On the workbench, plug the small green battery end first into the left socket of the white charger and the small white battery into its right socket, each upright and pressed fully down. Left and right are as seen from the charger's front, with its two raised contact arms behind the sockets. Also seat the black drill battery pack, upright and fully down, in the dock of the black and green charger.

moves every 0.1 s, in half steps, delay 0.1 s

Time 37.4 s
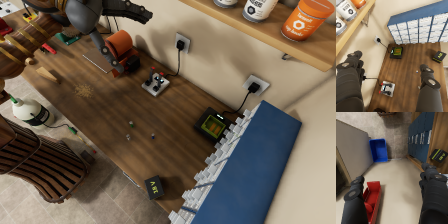C561 R439603200500600500563500578126t500425645i523574647m500574647r477574647e361571222 L482570339582555487458543420126t500576645i523426647m500426647r477426647e408594406

hold
Li500498499r500498499
Li500490495r500490495
Li500486493r500486493
Li500480489r500480489
Li500485491r500485491
Li500487491r500487491
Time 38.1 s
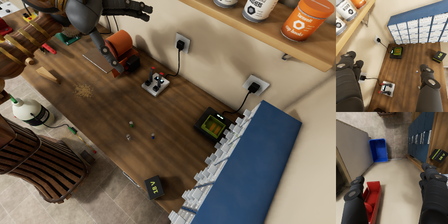C561 R439603200500600500563500578126t500425645i523574647m500574647r477574647e361571222 L482570339582555487458543420126t500576645i523412640m500426647r477412640e408594406

Li500491493r500491493
hold
Lt500499500m500501500
L495512493498498503500t500491500m500509500
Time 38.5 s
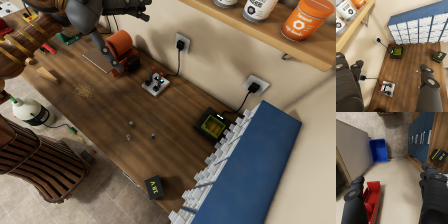C561 R439603200500600500563500578126t500425645i523574647m500574647r477574647e361571222 L482570339582555487458543420126t500576645i523399630m500426647r477399630e408594406

L492532482496496507500t500488500m500512500
L491540476495494509500t500489500m500511500
L491538479496494507500t500491499m500511499e541546473
L491532483496494507500t500493500m500511500e543550469
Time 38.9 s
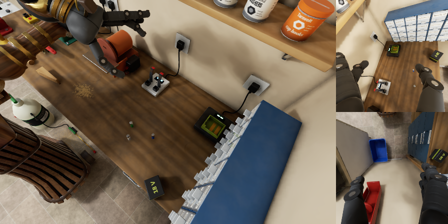C561 R439603200500600500563500578126t500425645i523574647m500574647r477574647e361572222 L481576336580559488459539417107t500564645i523399630m500439647r477399630e411597404

L492528482496496507500t500494500m500511500e495492504
L494520487t500494500m500512500e468458523
R495496501 Lt500493499m500512500e480474514
R495496504e496490502 Lt500492499m500512500e513520489
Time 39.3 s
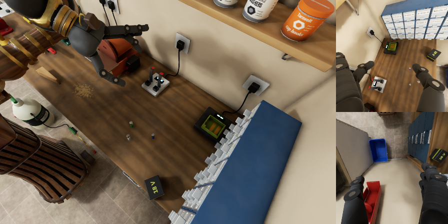C561 R440603200500600500563500578126t500425645i523574647m500574647r477574647e361572221 L479582332578562489460536416086t500557646i523399630m500453647r477399630e413598403

R499498502e496488502 L500498500t500492500m500512500e500498500
Re500496500 L506502497499500502500t500491500m500512500e489482507
L502500497t500491500m500512500e481474512
Lt500490500m500512500e486482508
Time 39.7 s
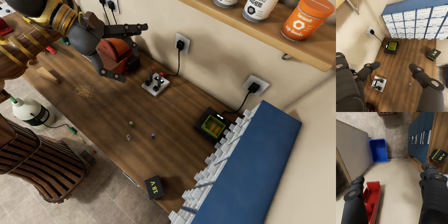C561 R440603200500600500563500578126t500425645i523574647m500574647r477574647e361571222 L479582333578562489460535415063t500548645i523399630m500467647r477399630e412597404

Lt500491500m500505500
R497498501 Lt500489500m500505500
Lt500488500m500503500
R503500502 L503506499t500488500
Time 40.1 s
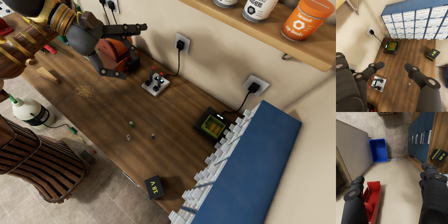C561 R439602200500600500563500578126t500425645i523574647m500574647r477574647e361571222 L479582332578562489460535416043t500537645i523399630m500476647r477399630e410595404

L503522490498498503500m500501500e521526487
R500500500 L506548473494496510500t500494498i500500499m500511497r500500499e521524487
L507576463491492516500t500498500i500499499m500501500r500499499e527534481
L505598455487490518500t500495499m500505499e535548472
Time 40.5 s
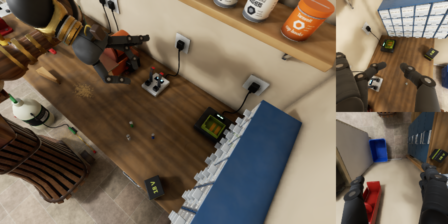C561 R439603200500600500563500578126t500425645i523574647m500574647r477574647e361572221 L480589328575566489460531414027t500527645i523400631m500482646r477400631e414600402

Re497496501 L501616450485486522500t500488497i500501500m500512495r500501500e533562471
Re496490502 L493626448485484526500t500497500i500497497m500496501r500497497e531572467
L484630452485484526500e527574465
Re499496502 L475624458486482524500i500497498r500497498e517574470
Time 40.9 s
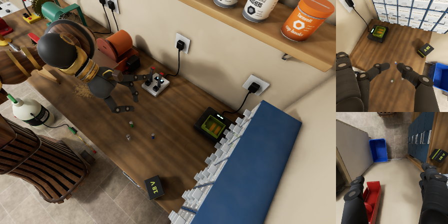C561 R439603200500600500563500578126t500425645i523574647m500574647r477574647e361572222 L480615317564576488466514407018t500521644i523402633m500485645r477402633e421613396

L471608467489482524500i500497498r500497498e509572473
L471588474491484520500i500496496r500496496e505562480
Re500502500 L476566482492488514500i500498498r500498498e499546486
L485538489495494509500i500497497r500497497e498526492
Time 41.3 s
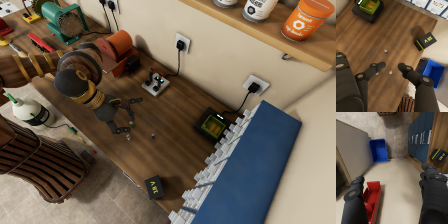C561 R439603200500600500563500578126t500425645i523574647m500574647r477574647e361571222 L474638311552584489477502403027t500523644i523400631m500478647r477400631e424628390

L493512496e500512496
Re496492502 Le501504498
L499498502500500500500
L496498502
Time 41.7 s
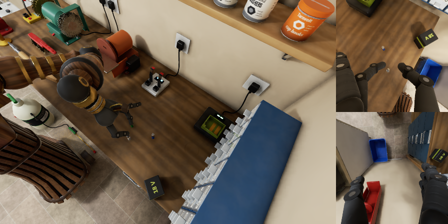C561 R439603200500600500563500578126t500425645i523574647m500574647r477574647e361573221 L473641309550586489478500402027t500523644i523400632m500478647r477400632e423632389

R499498502e498494503
R502500501
R502496501e503502499 L502502501
R500492500e504502498 Le496484507
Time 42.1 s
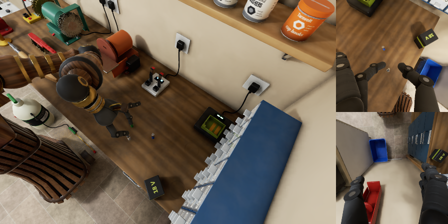C561 R439602200500600500563500578126t500425645i523574647m500574647r477574647e361572222 L472641310550586489479500402027t500523645i523400631m500478647r477400631e423631390

R498484499e500488500 Le495478509
R497482501e497478501 Le494472510
R497478501e494464503 L498500499e494470510
R498476499e496466502 Le493462512
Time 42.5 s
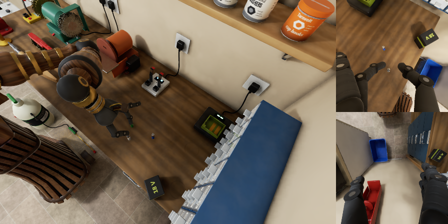C561 R439599200500600500563500578126t500425645i523574647m500574647r477574647e361570221 L472641310551586489479500402027t500523645i523400631m500478647r477400631e422626392

R498472499e498468499 Le491452516
R500470500e500470500 Le491446516
R500466500e500466500 Le491442516
R500464500e500464500 Le492440514
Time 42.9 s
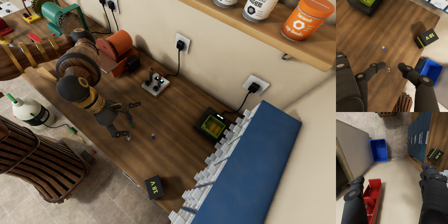C561 R439593200500600500563500578126t500425645i523574647m500574647r477574647e361563222 L472641310550586489479500402027t500523645i523400631m500478647r477400631e420617395

R500462500e500462500 Le494444510
R500460500e500460500 Le493452508
R500458500e500460500 Le495462504
R500456500e501460498 Le495472501
